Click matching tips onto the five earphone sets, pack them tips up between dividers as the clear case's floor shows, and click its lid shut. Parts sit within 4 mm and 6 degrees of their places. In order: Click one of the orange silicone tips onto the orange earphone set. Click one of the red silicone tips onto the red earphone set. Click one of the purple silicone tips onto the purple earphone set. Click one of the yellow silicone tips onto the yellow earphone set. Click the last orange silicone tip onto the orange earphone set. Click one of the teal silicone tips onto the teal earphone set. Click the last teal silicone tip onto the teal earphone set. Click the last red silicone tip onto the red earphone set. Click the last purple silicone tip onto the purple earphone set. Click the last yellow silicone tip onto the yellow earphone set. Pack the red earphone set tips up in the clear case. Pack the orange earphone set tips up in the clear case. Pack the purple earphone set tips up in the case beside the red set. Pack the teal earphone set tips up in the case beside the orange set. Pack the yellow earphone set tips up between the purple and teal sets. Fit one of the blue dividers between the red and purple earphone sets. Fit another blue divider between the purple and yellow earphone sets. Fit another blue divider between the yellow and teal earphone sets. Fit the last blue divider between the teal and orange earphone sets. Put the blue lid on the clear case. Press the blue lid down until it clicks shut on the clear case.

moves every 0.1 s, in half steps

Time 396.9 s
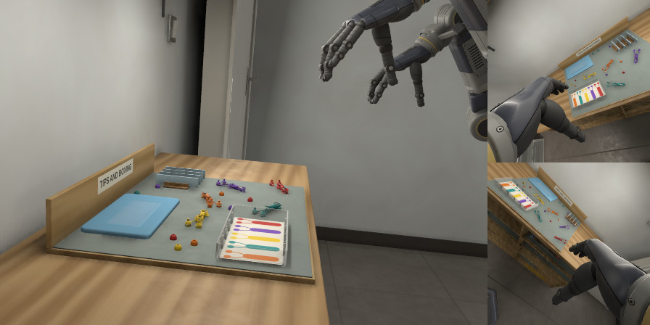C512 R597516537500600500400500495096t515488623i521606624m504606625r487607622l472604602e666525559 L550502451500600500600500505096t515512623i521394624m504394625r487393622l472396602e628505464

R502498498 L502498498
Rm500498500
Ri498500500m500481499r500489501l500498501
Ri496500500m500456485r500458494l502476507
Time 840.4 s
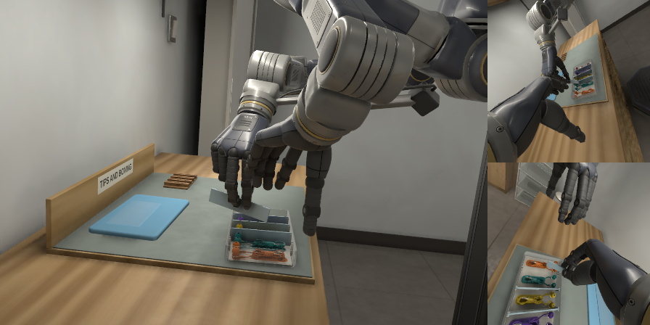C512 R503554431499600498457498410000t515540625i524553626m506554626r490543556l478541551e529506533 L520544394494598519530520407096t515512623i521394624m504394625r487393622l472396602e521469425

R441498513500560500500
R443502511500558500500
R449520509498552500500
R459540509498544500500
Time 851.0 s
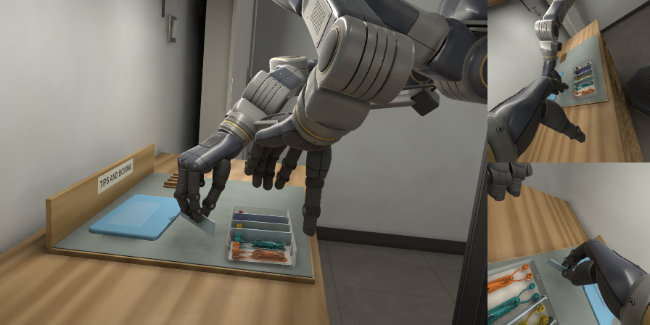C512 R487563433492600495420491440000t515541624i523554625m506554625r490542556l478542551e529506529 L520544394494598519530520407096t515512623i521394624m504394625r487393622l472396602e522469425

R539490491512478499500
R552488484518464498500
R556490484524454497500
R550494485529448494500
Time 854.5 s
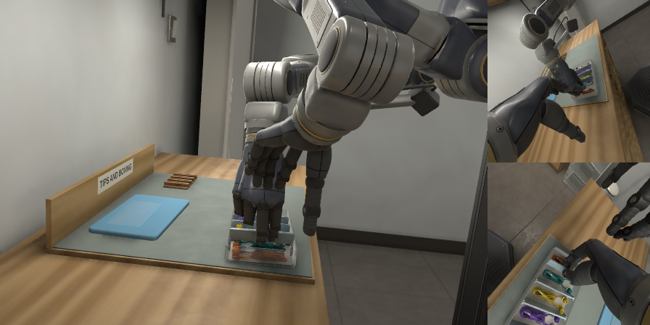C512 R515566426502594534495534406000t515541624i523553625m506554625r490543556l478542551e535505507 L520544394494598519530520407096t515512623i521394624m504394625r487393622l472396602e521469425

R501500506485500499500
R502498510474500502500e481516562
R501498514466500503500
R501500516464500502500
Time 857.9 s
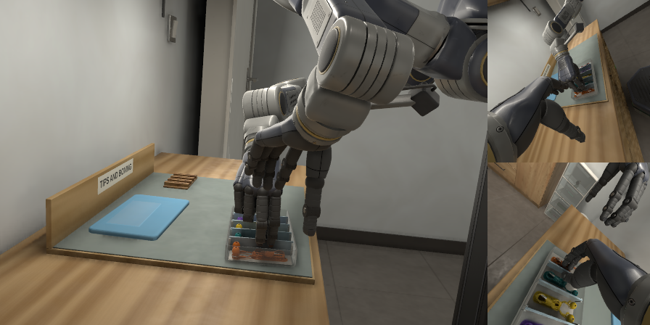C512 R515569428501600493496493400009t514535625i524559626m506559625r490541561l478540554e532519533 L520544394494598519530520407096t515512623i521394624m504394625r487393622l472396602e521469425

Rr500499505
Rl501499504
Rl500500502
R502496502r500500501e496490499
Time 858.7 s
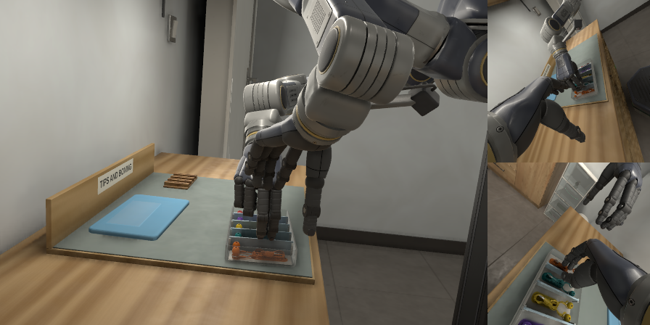C512 R515565428501600493496493400009t514535625i524559626m506559625r490540566l479539560e531517533 L520544394494598519530520407096t515512623i521394624m504394625r487393622l472396602e521469425

R502486502
hold
hold
Rt501498500i500503500m500501500
Rt500484502i501520501m500511501r500500503l500500501
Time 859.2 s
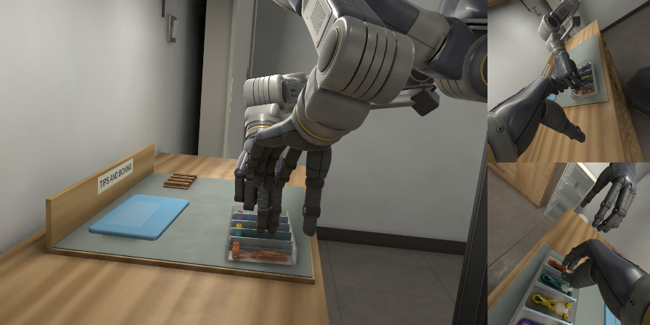C512 R515563428501600493496493400010t515534625i524560626m506559625r490540566l479539560e531516533 L520544394494598519530520407096t515512623i521394624m504394625r487393622l472396602e521469425

Rt500459499i501546496m500535500r498507526l501500514
Rt500442488i499557487m499552493r495538547l497516538
Rt500449484i498546484m498558482r496580537l493557541
Rt499467483i496524487m498538483r499582511l488580513
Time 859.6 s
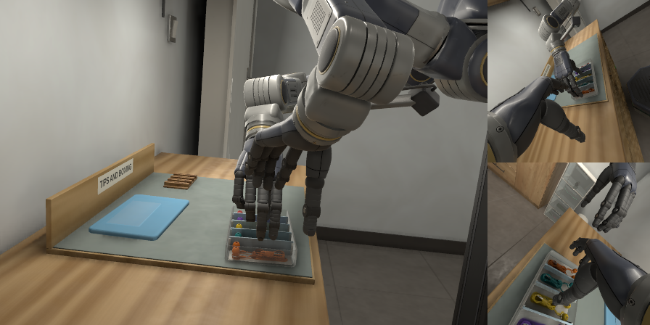C512 R515564428501600493496493400096t515479618i524617616m505610620r488576614l476555599e531516533 L520544394494598519530520407096t515512623i521394624m504394625r487393622l472396602e521469425

Rt500485490i498513491l491567488
Rt501495495m499506496l498534479
Rt501498497r500506497l501511489
R497498505500506500500t500506505i500495504m500496504r500494506l504498502
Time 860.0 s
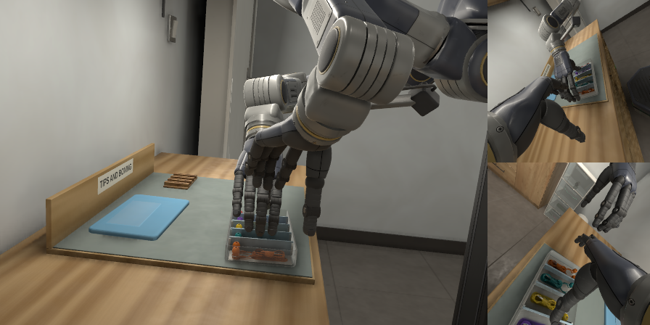C512 R515563428501600493496493400096t515465607i522629607m504630609r487629605l469623586e531516533 L520544394494598519530520407096t515512623i521394624m504394625r487393622l472396602e521469425

R486498509502516500500t500505505i500495505r500491508l503495506
R471500517502528500500t500508506i500495504m500495504r500496504l502494507
R456502524502542498500t500503502i500495504m500495504r500496503l501497503
R445502529502554498500i500495504m500495504e495482515
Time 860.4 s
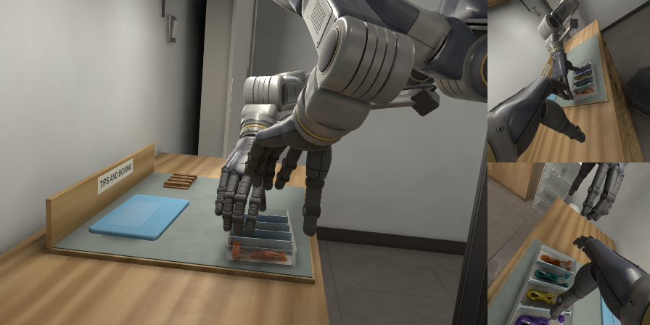C512 R508564432501600494475495403096t515472613i521623613m504624614r487623611l472617592e531515536 L520544394494598519530520407096t515512623i521394624m504394625r487393622l472396602e521469425

R441502531503558497500e494476510
R439502532503560497500t500501501l500501499e496482501
R437504532503562497500t500502501e499490494
R437504532502562498500t500501500i500497501m500498500e497488488
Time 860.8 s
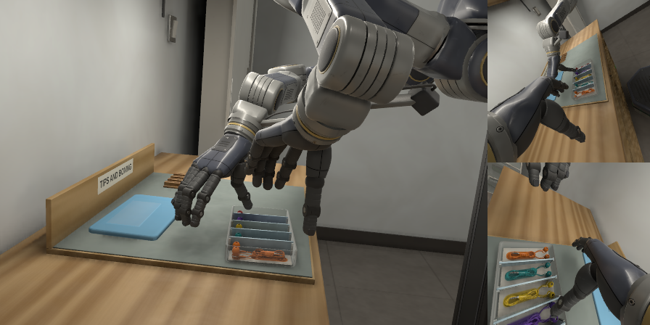C512 R494565438501600497435498424096t515473614i521620616m504620617r487620613l472615594e530511537 L520543394494598519530520407096t515512623i521394624m504394625r487393622l472396602e521469425

R439504532502560500500i499500500m500499500
R439502532504560499500t500500501
R439502532504562499500i500501499m500501500
R437504532502560500500t500499500
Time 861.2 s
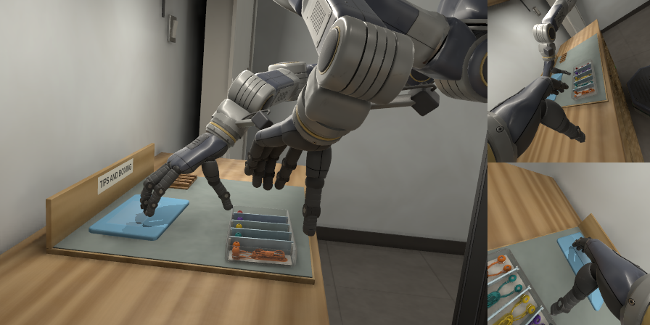C512 R480566445501600499407500462096t515474615i521619616m504619617r487620613l472616594e529509531 L520544394494598519530520407096t515512623i521394624m504394625r487393622l472396602e521469425

R436504533502558500500e501488451
R436506533502552502500
R437504532502542502500
R449506530502532500500
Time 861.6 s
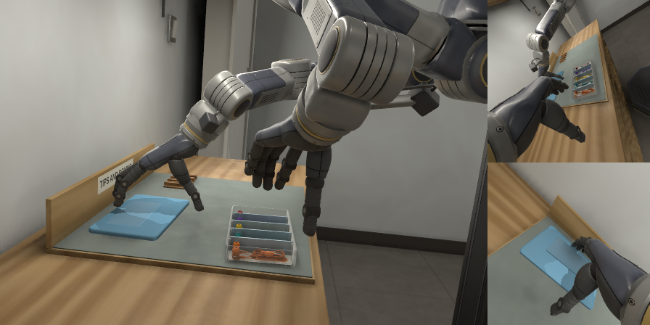C512 R465567452500600500400500501096t515474615i521619615m504620617r487620613l472616594e530507522 L520544393494598519530520407096t515512623i521394624m504394625r487393622l472396602e521469425

R464504522502522502500
R480502513500512502500
R493500506
hold
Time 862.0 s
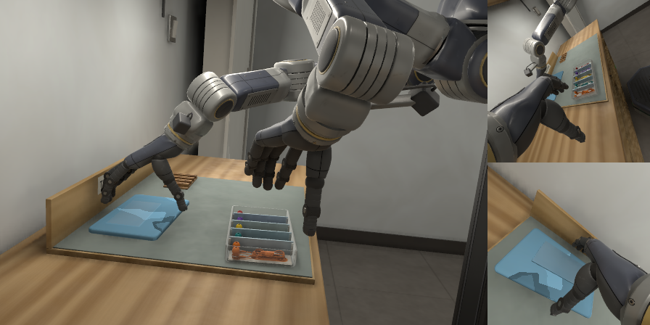C512 R459568455500600500401500512096t515474615i521619615m504620617r487620613l472616594e531508517 L520544394494598519530520407096t515512623i521394624m504394625r487393622l472396602e521469425

hold
hold
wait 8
R507502494500504500500
R510508490500506500500
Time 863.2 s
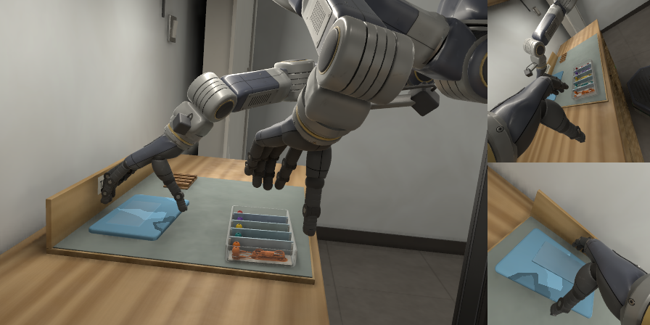C512 R460568454500600500401500513096t515474615i521619615m504620617r487620613l472616594e532508516 L520544394494598519530520407096t515512623i521394624m504394625r487393622l472396602e521469425

R507514492
R504516499
R502512502
R502508502
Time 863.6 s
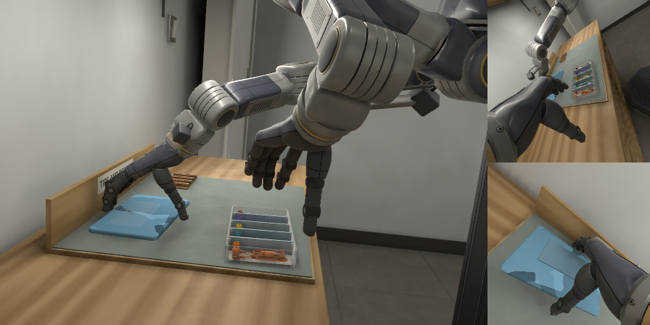C512 R460572453500600500401500514096t515474615i521619615m504620617r487620613l472616594e533509514 L520544393494598519530520407096t515512623i521394624m504394625r487393622l472396602e521469425

hold
hold
R503498503
hold
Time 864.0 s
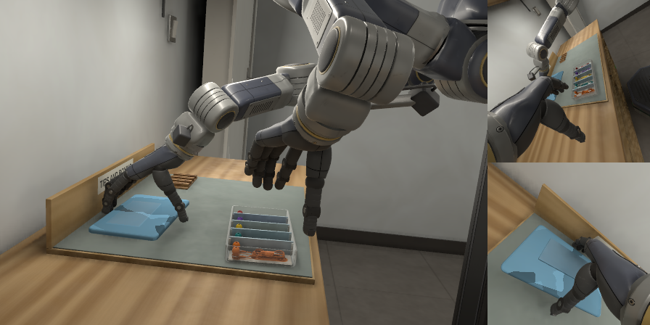C512 R460572453500600500401500514096t515474615i521619615m504620617r487620613l472616594e533510514 L520544394494598519530520407096t515512623i521394624m504394625r487393622l472396602e521469425

Rt500502502i500498502m500496503r500497503l500496503
R502498502t500505503i500497503r500496503l500495504
Ri500496503m500495504r500495503l500495504
Ri500495503m500495503r500494503l499493505
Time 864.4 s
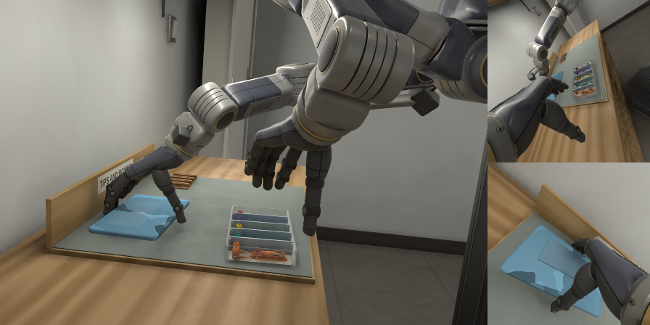C512 R460572453500600500401500514096t515478618i521616618m504615620r488616616l473608600e533510514 L520544394494598519530520407096t515512623i521394624m504394625r487393622l472396602e521469425

Rt500502501i500494503m500495503r500495503l499492505
Rt500502501i500495503m500494503r500496503
Rt500503502i500496503m500495503r500496503l500497502
Rt500498499i500502499m500495503r500496503l500501500
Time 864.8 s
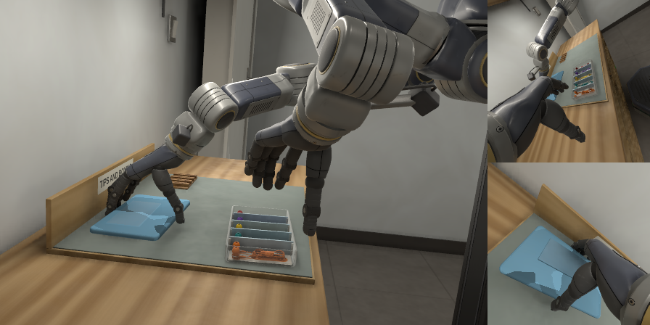C512 R460572453500600500401500514096t515479619i521612621m504610624r488610620l472601604e533510514 L520544394494598519530520407096t515512623i521394624m504394625r487393622l472396602e521469425

Rt500505502i500498501m500499500r500495502l500503498
Rt500514504i500494502m500498499
Rt500522505i500490503m500497499
Rt499521505i500488504m500494501r500496501
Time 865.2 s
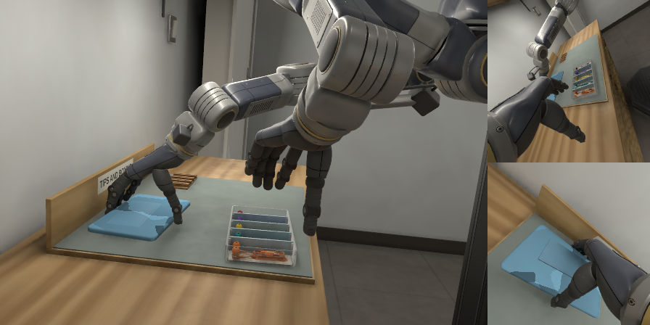C512 R460572453500600500401500514096t517485621i521613620m504611623r487611620l472601604e533510514 L520544394494598519530520407096t515512623i521394624m504394625r487393622l472396602e521469425

R502500502500502500500t497518503i500486504m500491501r501494502
Rt496516503m500490502
hold
R503500503
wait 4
Rt496516503r500493502
hold
hold
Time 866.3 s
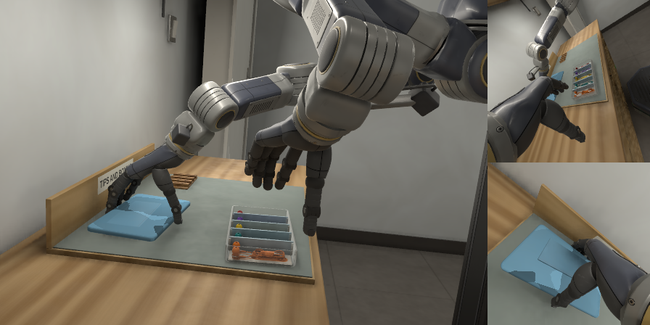C512 R460572453500600500401500515096t516484621i521612620m504610623r487611620l472601604e533510513 L520544394494598519530520407096t515512623i521394624m504394625r487393622l472396602e521469425

hold
hold
Rt495516503i500486505m501492502
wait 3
R502498502
R502492502
R502484502t496515502r501493502
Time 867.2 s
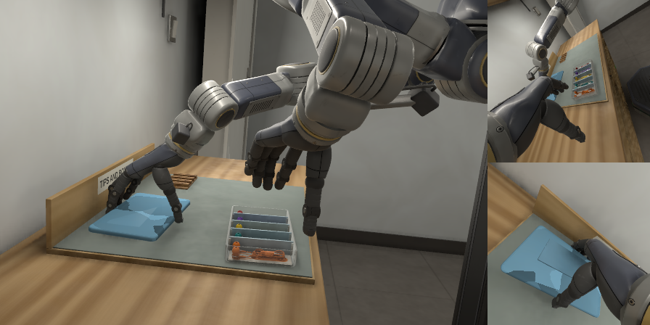C512 R460571453500600500401500515096t515483621i521612621m504610624r487611620l472601604e533509513 L519544394494598519530520407096t515512623i521394624m504394625r487393622l472396602e521469425

R502476502
R502468502
R503464503
R503476503
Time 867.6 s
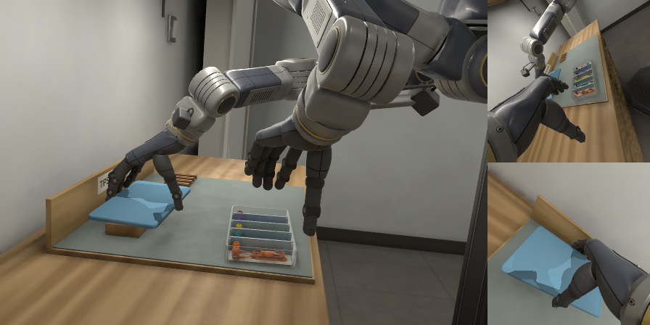C512 R460565453500600500401500515096t515484621i522612621m504611624r488611620l472602604e532507515 L520544394494598519530520407096t515512623i521394624m504394625r487393622l472396602e521469425

hold
hold
R521496502500498500500t497513502i499485504m500491501e497494515
R544494503500496500500e491492533
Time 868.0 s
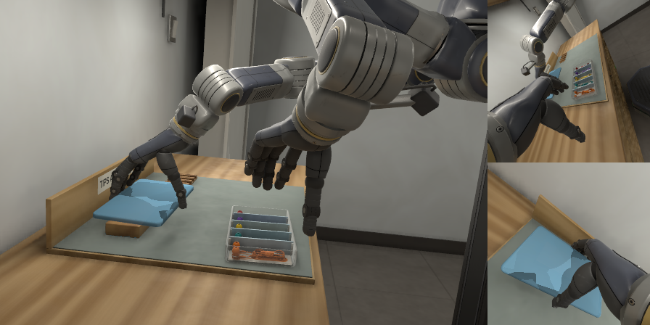C512 R463564453500600500401500514096t515484621i521612621m504610624r488611620l472602604e531506516 L519544393494598519530520407096t515512623i521394624m504394625r487393622l472396602e521469425

R569494507498496500500
R592494510498494500500
R607494511500492500500e493504553
R611492510500492498500t498514503e495498544
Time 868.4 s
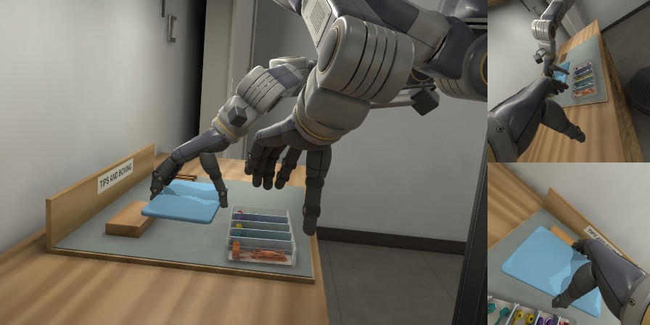C512 R483563455499600500400500509096t515483621i521611621m504610624r488611620l472602604e529506529 L520543394494598519530520407096t515512623i521394624m504394625r487393622l472396602e521469425

R608494509500492498500e497500533
R602494508500492498500e499504523
R586494508500494498500e501504512
R569496505500496498500e501504504
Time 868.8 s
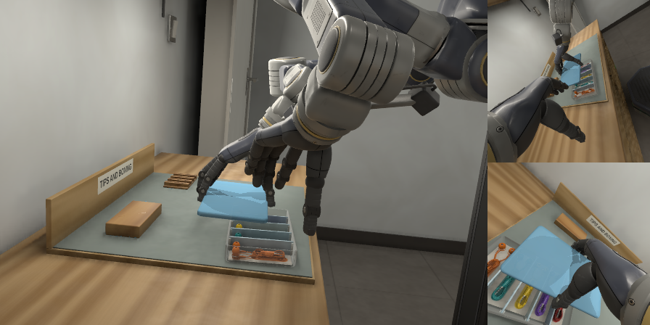C512 R503562457500600499400500504096t515483620i521611621m504610624r488610620l472602603e529506535 L520543394494598519530520407096t515512623i521394624m504394625r487393622l472396602e521469425

R550496503e500502502
R533498503
R517498502500498500500t499514503m500493501
hold
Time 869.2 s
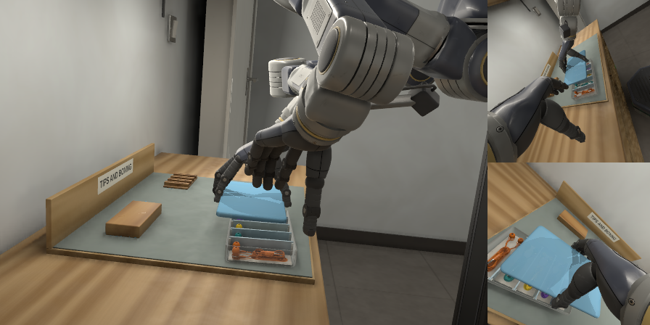C512 R509562457500600499400500503096t515483621i521611621m504610624r488610620l472602603e529507535 L520544393494598519530520407096t515512623i521394624m504394625r487393622l472396602e521469425

hold
hold
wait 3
R508502482502500500500
R516504462502498502500
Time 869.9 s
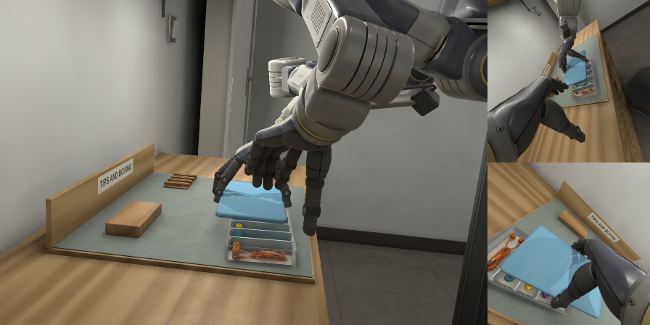C512 R510562455500600500400500503096t516483621i521611621m504610624r488610620l472603603e529507533 L520543394494598519530520407096t515512623i521394624m504394625r487393622l472396602e521469425

R523506446503498503500
R522508444505498503500e508498435
R518512459503498503500
R510514479
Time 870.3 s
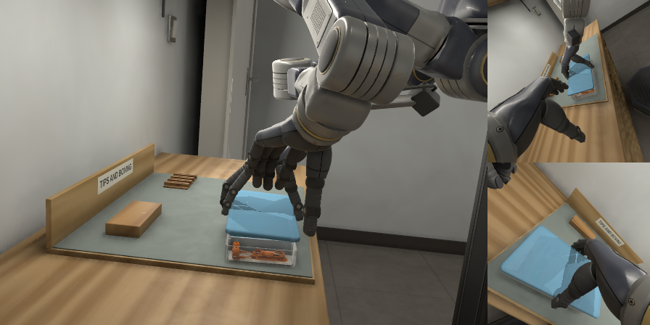C512 R514565444498600502400498501096t516483621i521611621m504610624r488610620l472603603e531507521 L520544393494598519530520407096t515512623i521394624m504394625r487393622l472396602e521469425

R505516495
R502512502500500500500
R502508502
R502506502
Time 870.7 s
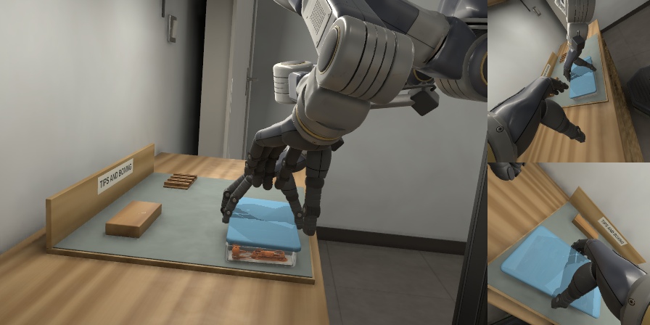C512 R514568443498600502400498501096t516483621i521611621m504610624r488610620l472603603e531509520 L519544394494598519530520407096t515512623i521394624m504394625r487393622l472396602e521469425

R499504504
R497500507
R495498507
R495498507i500486504m501492501r500493502
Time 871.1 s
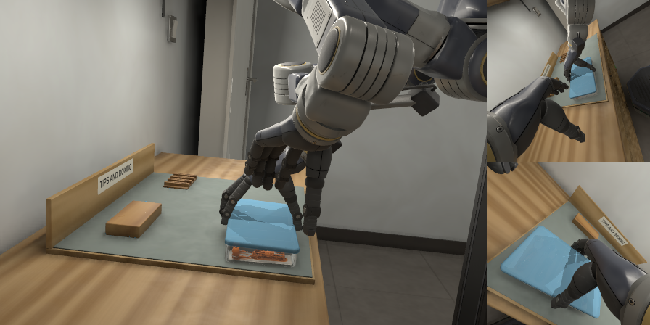C512 R513568444498600502400498501096t516483621i521611621m504610624r488610620l472603603e531509520 L520544394494598519530520407096t515512623i521394624m504394625r487393622l472396602e521469425

R497500507498500498500
R501502504497500495500
R500504502497500495500
R500504502497500495500
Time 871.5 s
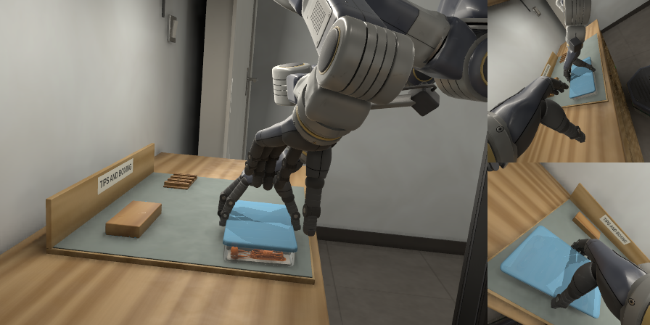C512 R513569445501600501400501501096t516483621i521611621m504609624r488610620l472603603e531510522 L520544394494598519530520407096t515512623i521394624m504394625r487393622l472396602e521469425

R502502502
R502502502497500497500
hold
hold
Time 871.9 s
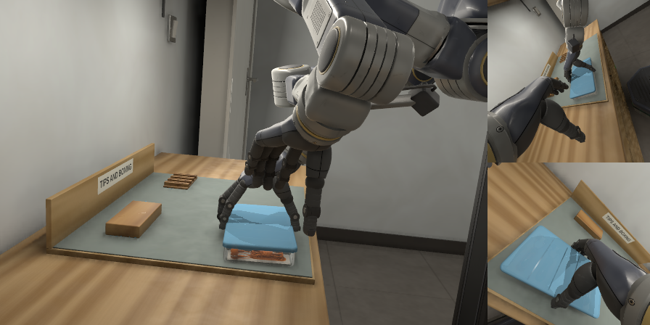C512 R513570445504600499400504501096t516483621i521611621m504609624r488610620l472603603e531511523 L520544394494598519530520407096t515512623i521394624m504394625r487393622l472396602e521469425

hold
Rt498507502i500493503m500496501r500497501l500501500
Rt500501500i500500501m500500501r500500501
Rt500499499i500501499m500502499r500502499
Rt500497498i500502498m500503498r500503498l500502499
Rt500496498i500503497m500503497r500503498l500503498
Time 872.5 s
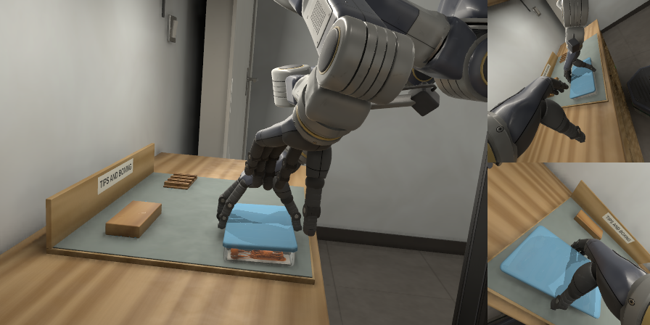C512 R513570445504600499400504501096t516480619i521613620m504612623r488612619l472604602e531511523 L520544394494598519530520407096t515512623i521394624m504394625r487393622l472396602e521469425

Rt499494496i500507495m500507495r500507495l500509494
Rt500495497i500505497r500507495l501509494
Rt498498498i500502499r500505496
Rt499500499l500505496
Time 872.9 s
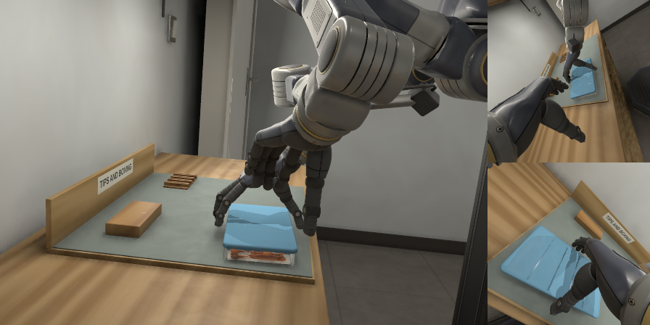C512 R513570445504600499400504501096t516475616i522619616m504618618r487619614l473613596e531511523 L520544394494598519530520407096t515512623i521394624m504394625r487393622l472396602e521469425

Rl499503497
hold
hold
hold
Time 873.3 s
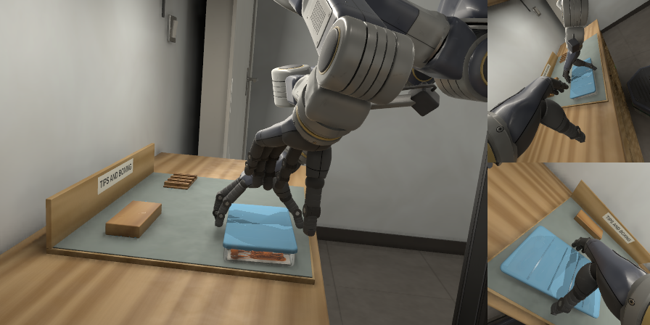C512 R513570445504600499400504501096t515475615i521618616m504619618r487620614l472613596e531511523 L520544394494598519530520407096t515512623i521394624m504394625r487393622l472396602e521469425

hold
R502496502
R502490502
R502482502
R500474502e496482501
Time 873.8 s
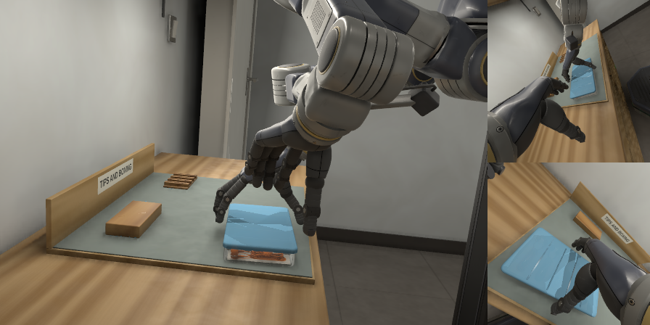C512 R513567445504600499400504501096t515475615i521618616m504619618r487620614l472613596e531510523 L520544394494598519530520407096t515512623i521394624m504394625r487393622l472396602e521469425

R500468502
R502464502
R502472502
R502486502
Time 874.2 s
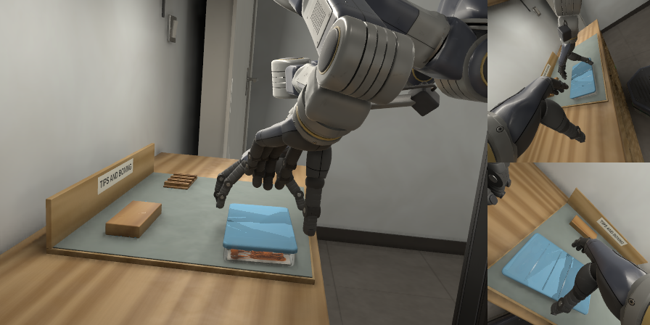C512 R513561445504600499400504501096t515475615i521618616m504619618r487620614l472613596e530507524 L520544394494598519530520407096t515512623i521394624m504394625r487393622l472396602e521469425

hold
hold
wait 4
Rt505503502i500502499m500501500
Rt532522506i501509495m500506499r500502499
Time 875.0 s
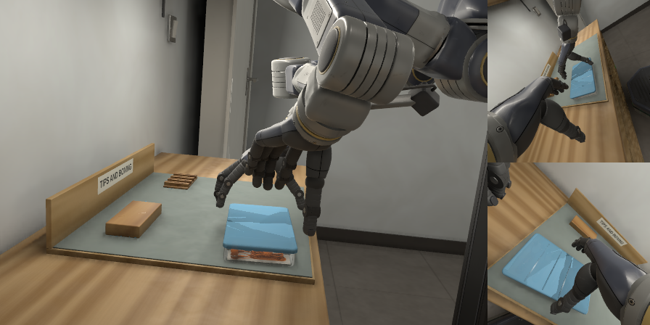C512 R513561445504600499400504501096t518477616i522619616m504619618r487620614l472613596e530506523 L520544394494598519530520407096t515512623i521394624m504394625r487393622l472396602e521469425

Rt557553498i503514491m500516496r499507497l498502498
Rt559581479i504517488m500525491r497518490l494505496
Rt527594460i504512490m500527485r496520487l490508492
Rt486581459i502509492m500518488r496514490l490508491
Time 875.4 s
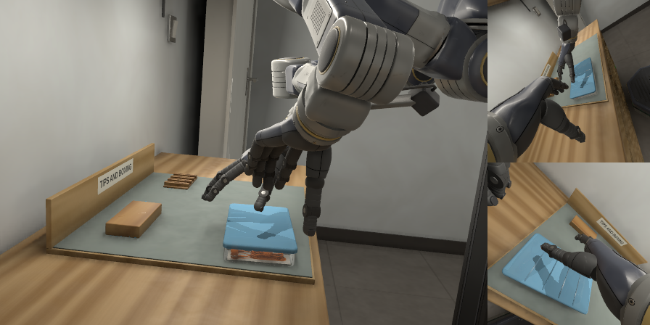C512 R513561445504600499400504501059t583569592i526637603m504648606r484639603l465618591e530506523 L520544394494598519530520407096t515512623i521394624m504394625r487393622l472396602e521469425

Rt474549474i501507492r498506495l494504494
Rt483519491i499502499m500501500
Rt495497504i494479517m500481515r500492507l499500499
Rt493480513i491445530m499427521r502455520l501480512
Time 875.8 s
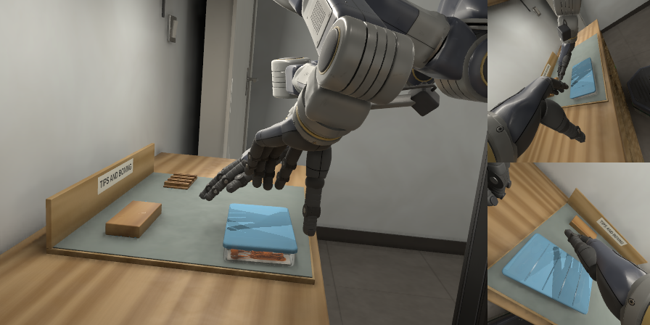C512 R513561445504600499400504501024t562597579i522630610m504641613r483637605l462618591e530506523 L520544394494598519530520407096t515512623i521394624m504394625r487393622l472396602e521469425

Rt481467512i492419523m501398487r505412502l509440509
Rt467459502i496432509m503417457r507412463l515424480
Rt467460495i500458498m502462453r505445451l512445458
Rt469458495l509479464
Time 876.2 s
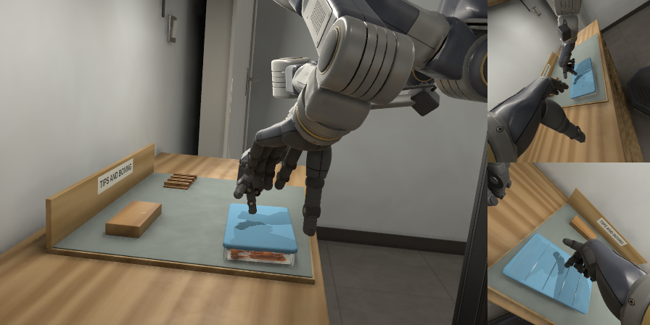C512 R513561445504600499400504501000t552587590i515560627m506544578r490541575l476539570e530506523 L520544394494598519530520407096t515512623i521394624m504394625r487393622l472396602e521469425

Rt472459493i501490498m500499494
Rt473459491i500492498m500500498r500500494l501500494
R502502502500496502500t474460491i499493498
R503506503501490504500t475459491i498492498
